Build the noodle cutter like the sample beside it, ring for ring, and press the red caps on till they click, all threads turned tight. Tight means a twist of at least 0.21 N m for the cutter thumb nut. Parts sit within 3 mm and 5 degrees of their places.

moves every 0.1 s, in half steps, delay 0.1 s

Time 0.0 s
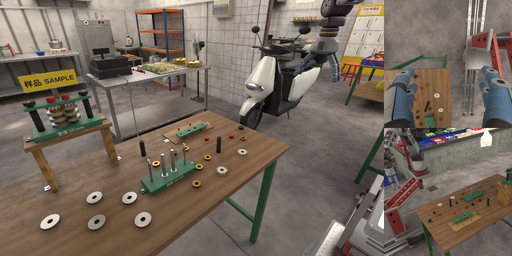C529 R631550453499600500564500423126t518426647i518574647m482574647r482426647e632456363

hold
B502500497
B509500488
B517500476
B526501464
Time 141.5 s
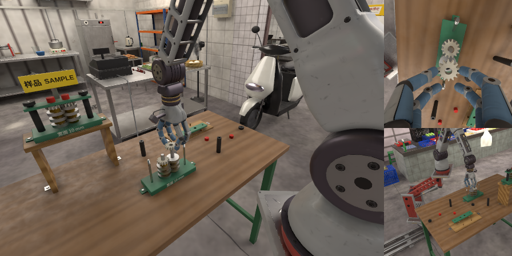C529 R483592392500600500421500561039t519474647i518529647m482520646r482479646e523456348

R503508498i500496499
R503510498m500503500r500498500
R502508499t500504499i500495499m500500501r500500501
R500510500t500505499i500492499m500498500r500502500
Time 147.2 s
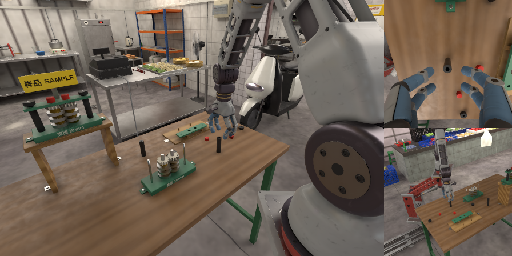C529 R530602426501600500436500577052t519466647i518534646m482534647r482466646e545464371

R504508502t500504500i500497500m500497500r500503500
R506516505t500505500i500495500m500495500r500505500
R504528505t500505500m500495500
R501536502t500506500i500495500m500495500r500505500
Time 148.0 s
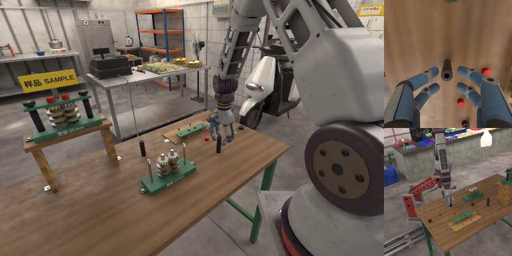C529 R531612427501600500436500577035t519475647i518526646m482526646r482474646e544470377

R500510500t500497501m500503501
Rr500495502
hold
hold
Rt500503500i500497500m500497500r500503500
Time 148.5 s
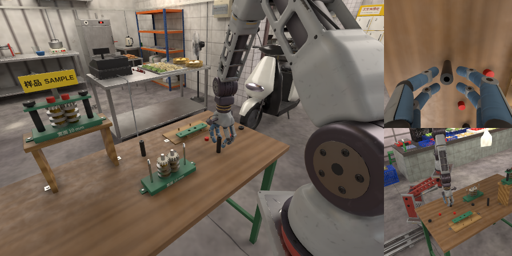C529 R531615427501600500436500577034t519475647i518524646m482525646r482475647e544472379

Rt500507500i500494500m500493500r500507500
Rt500510500i500491500m500490500r500510500
Rt500503500i500499500m500498500r500502500
Rt500504499i500493498m500493498r500507498
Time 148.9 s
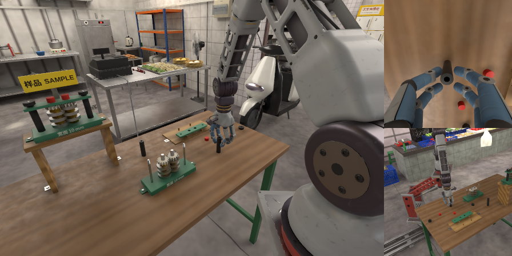C529 R531615427501600500436500577022t519482647i518519646m482519647r482481647e544472379

Rt500501500i500499500m500499500r500502500
Rt500504500i500497500m500496500r500504500
Rt500501500i500500501m500501500r500500501
Rt500504498i500494498m500495498r500506498
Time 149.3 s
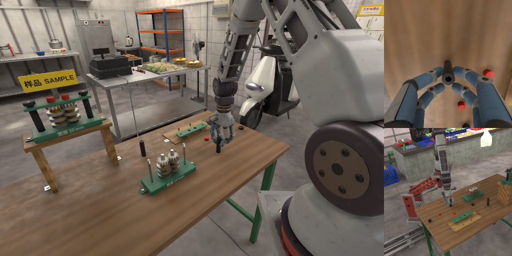C529 R531615427501600500436500577016t519485647i518517646m482515646r482486646e544472379

Rt500507497i500488495m500490496r500511495
Rt500509496i500485494m500488495r500512494
Ri500487495
R499494498t500510496i500486495m500494498r500506498
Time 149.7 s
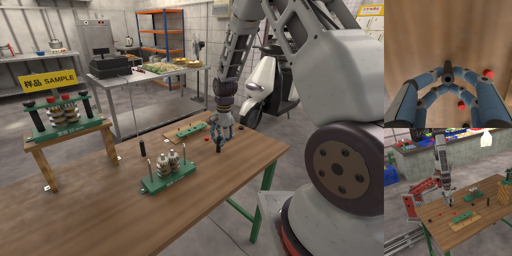C529 R531615427501600500436500577014t519485646i518515645m482507643r482494642e544472379

R499482498
R491460494
R479438485
R464426474
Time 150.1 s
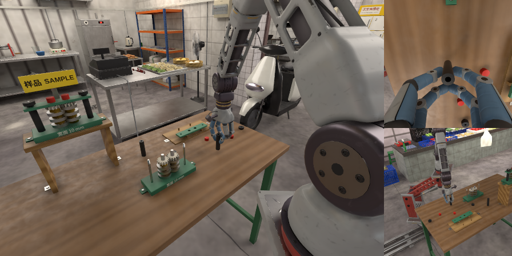C529 R530609426501600500436500577014t519486646i518515646m482507643r482495643e544469376

R452426466
R442432458
R436438453
R430446449
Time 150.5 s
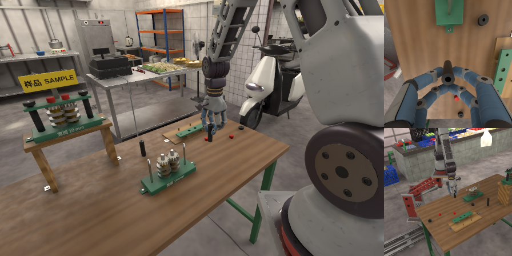C529 R519593418501600501436500577014t519486646i518515646m482507643r482495643e541459363

R428454449
R429462451
R437470455
R450482465
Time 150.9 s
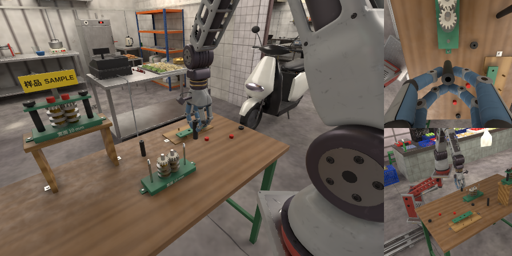C529 R504584407501600501436500577014t519486646i518515646m482507643r482495643e537453352

R468494476
R483498487
R494500495
R497500500
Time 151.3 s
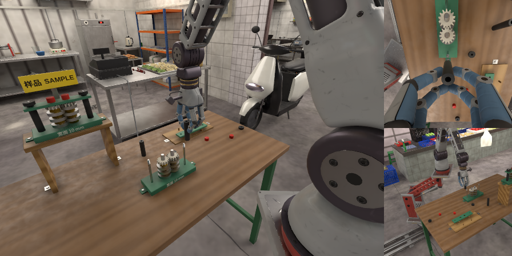C529 R497582402501600500436500577014t519486646i518515646m482507643r482495643e534452348

hold
hold
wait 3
R494502495
R487502489
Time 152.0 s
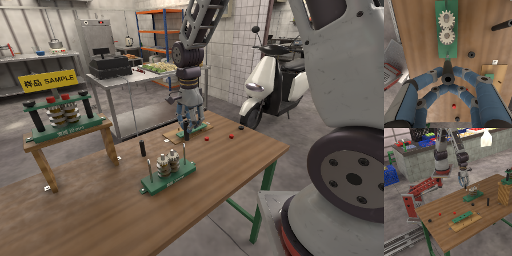C529 R497582402501600500436500577014t519486646i518515646m482507643r482495643e534452348

R486504488
R490506490
R492508493
R498508497
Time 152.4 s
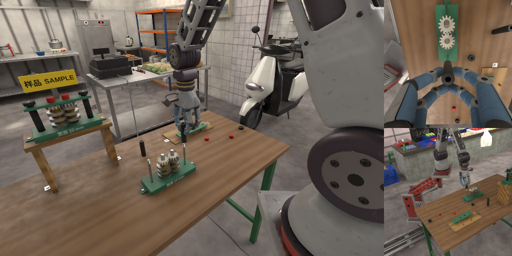C529 R494583400501600500436500577014t519486646i518515646m482507643r482495643e532452347

R500508500
R500508500
R500510500
R500510500
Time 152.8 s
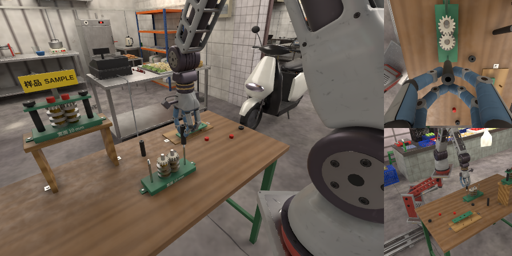C529 R494585400501600500436500577014t519486646i518515646m482507643r482495643e532453348

R500506500
hold
hold
R500508500
R500516500
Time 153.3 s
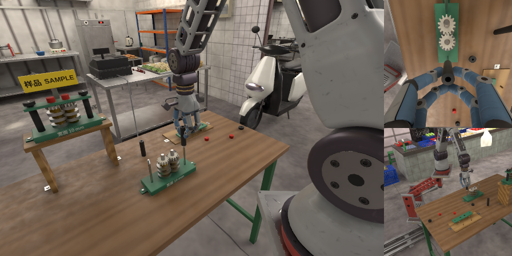C529 R494586400501600500436500577014t519486646i518515646m482507643r482495643e531453349

R500520500
R500516500
R500510500
hold
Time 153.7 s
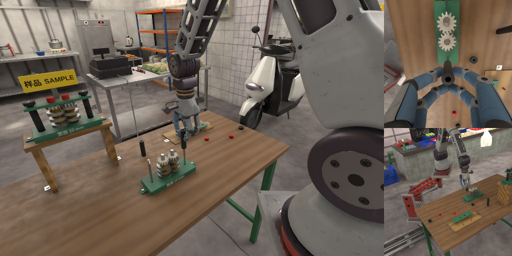C529 R494590400501600500436500577014t519486646i518515646m482507643r482495643e530455351

hold
R500522500
R500548500
R499564498
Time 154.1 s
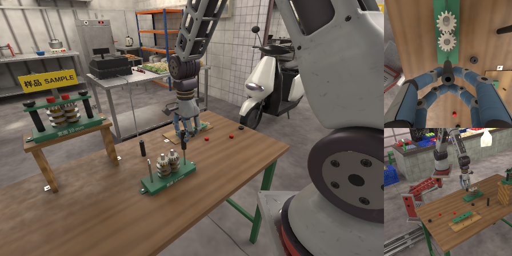C529 R494592400501600500436500577014t519486646i518515646m482507643r482495643e529456352

R499566498
R500560500
R500548500
R500530500
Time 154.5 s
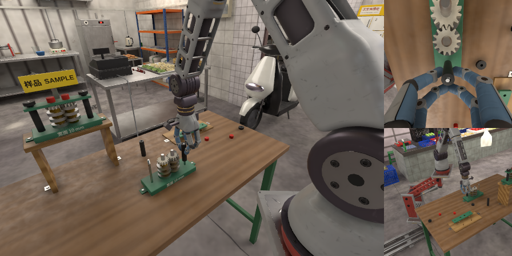C529 R494606400501600500436501577014t518485646i518515646m482507643r482495643e523463359

R500516500
R500506500
hold
hold
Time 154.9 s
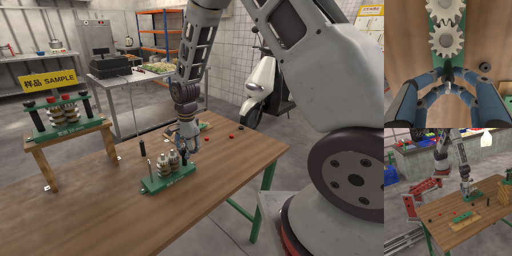C529 R494610400501600500436500577014t518486646i518515646m482507643r482495643e522466362

Rt500505499i500493498m500497499r500503499
Rt500501500i500499500m500499500r500501500
Rt500499500i500501500m500501500r500499500
hold
Rt500499500i500501500m500501500r500499500
Rm500501500r500499500
Rt500495499i500505499m500505500r500495500
Rt500491500i500509500m500513502r500486502
Rt500493500m500513502r500485502
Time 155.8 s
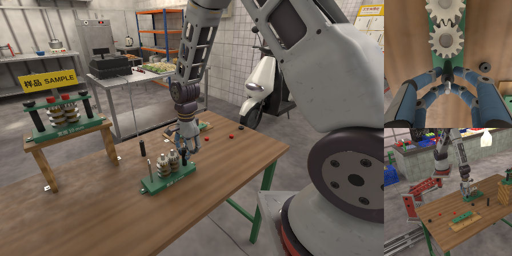C529 R494610400501600500436500577020t518482646i518518646m482510644r482492643e522466362

Ri500504501m500510502r500488502
Rm500506501
Rr500497501
R500494500
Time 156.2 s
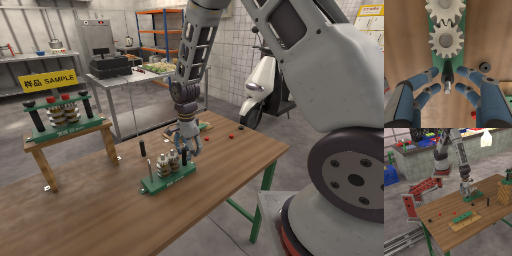C529 R494610400501600500436500577034t518475646i518525646m482523646r482477646e522466362

R500482500
R500458500r500499500
R500432500
R498420501
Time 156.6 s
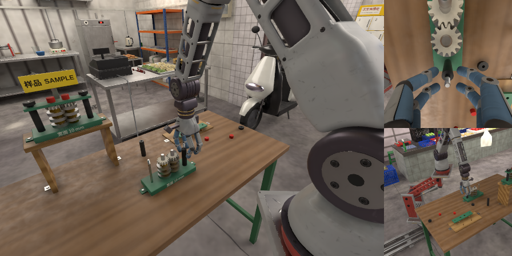C529 R494606400501600500436500577034t518475646i518525646m482524646r482476646e523463359

R491424504
R472444513
R448470524
R428494533
